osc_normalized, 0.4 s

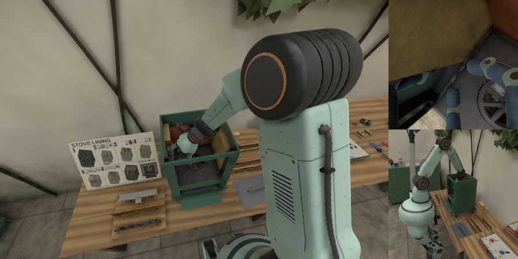R 423 210 273, 10 52 -85, 7 -86 -51, 39, tips 0 -28 146, 24 14 146, -24 14 146. Base. Head -10 49. Camera 48 196 875, 64 -12 -76, -18 -98 0

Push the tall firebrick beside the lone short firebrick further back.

[0.044, 0.001, -0.006, 0.000, 0.000, 0.000, 0.45, 0.000, 0.000, 0.000, 0.000, 0.000, 0.000, 0.000, 0.000, 0.000, 0.000, 0.000, 0.000, 0.000, 0.000]
